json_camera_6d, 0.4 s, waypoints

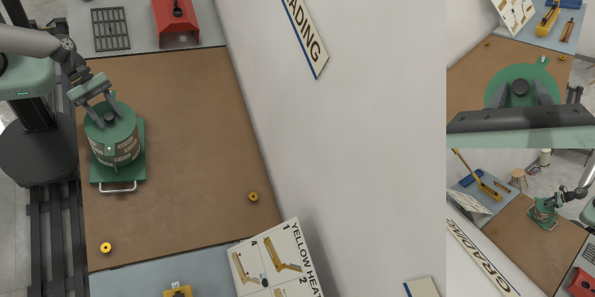R -330 -88 1057, 48 82 32, -71 58 -41, 50. Base. Camera 1149, 13 -45 -88
{"arm": {"position": [-0.330, -0.088, 1.057], "rotation": [0.516, 0.033, -0.856, -0.709, 0.578, -0.405], "gripper": 0.050}, "base": [0.000, 0.000, 0.000]}

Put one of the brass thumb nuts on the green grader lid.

{"arm": {"position": [-0.330, -0.092, 1.052], "rotation": [0.514, 0.031, -0.857, -0.709, 0.578, -0.404], "gripper": 0.052}, "base": [0.000, 0.000, 0.000]}
